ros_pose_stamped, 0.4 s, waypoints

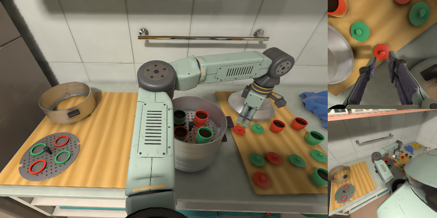R 627 -388 94, 0 1 -100, -69 73 1, 28. Base. Camera 238 -10 560, 72 -9 -69, -12 -99 0
pose: {position: {x: 0.6270, y: -0.3882, z: 0.0943}, orientation: {x: 0.371, y: -0.929, z: -0.003, w: 0.000}}
gripper: {position: 0.0280}
base: {forward: 0.0000, left: 0.0000, turn_left: 0.000}

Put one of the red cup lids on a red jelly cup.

pose: {position: {x: 0.6270, y: -0.3883, z: 0.0505}, orientation: {x: 0.371, y: -0.929, z: -0.001, w: 0.001}}
